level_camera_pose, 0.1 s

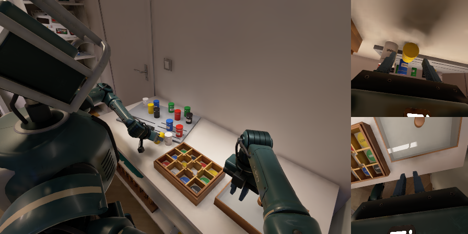R 207 488 332, 0 100 0, 70 0 -72, 20. L -99 608 754, 33 71 63, -88 -1 47, 70. Base. Camera 1500, 1 53 85, 100 -2 0
R552622333500600500570500428020 L475652438533571563412499547070 B500500500

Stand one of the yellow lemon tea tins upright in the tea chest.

L475657438533571562412499547030
